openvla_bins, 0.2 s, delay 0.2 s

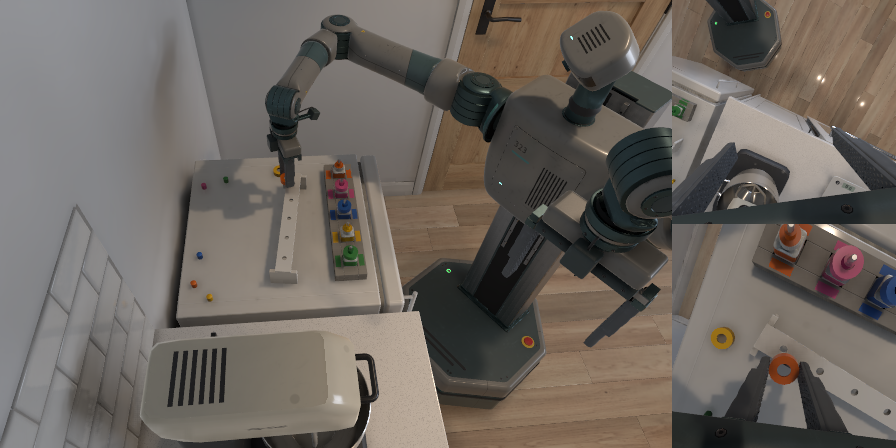R -138 -133 1350, -5 61 79, 37 74 -56, 38. L 303 108 673, -3 61 79, 64 62 -45, 128. Base. Camera 1940, 3 -61 -79

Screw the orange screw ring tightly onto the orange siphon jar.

160 111 133 131 101 94 56 128 128 128 128 128 128 255 128 128 128
